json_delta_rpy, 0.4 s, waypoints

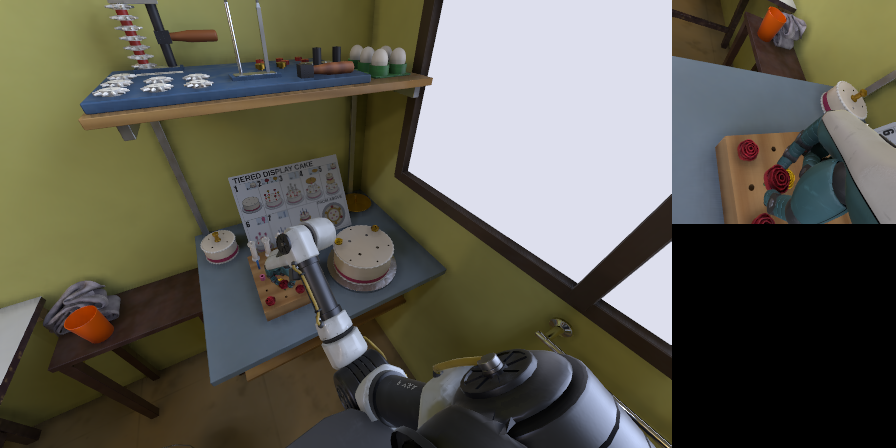R 508 -148 115, 0 0 -100, 70 71 0, 13, tips 15 27 124, 15 64 126, 7 44 67, -10 40 59, -21 40 53. Base. Head -32 40. Camera 65 -48 699, 65 -40 -65, -53 -85 0

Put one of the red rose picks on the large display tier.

{"arm": {"position": {"x": 23.5, "y": -47.5, "z": 17.0}, "rotation": {"roll": 0.1, "pitch": 0.1, "yaw": -7.3}, "grip": 0.00, "thumb": {"thumb_x": 0.8, "thumb_y": 12.5, "thumb_z": -3.4}, "index": {"index_x": 2.4, "index_y": -13.3, "index_z": -4.4}, "middle": {"middle_x": 0.0, "middle_y": 0.5, "middle_z": -3.5}, "ring": {"ring_x": -0.5, "ring_y": 1.3, "ring_z": -2.2}, "little": {"little_x": -0.1, "little_y": 1.1, "little_z": -2.3}}, "base": {"forward": 0.1, "left": 0.0, "turn_left": 0.0}}
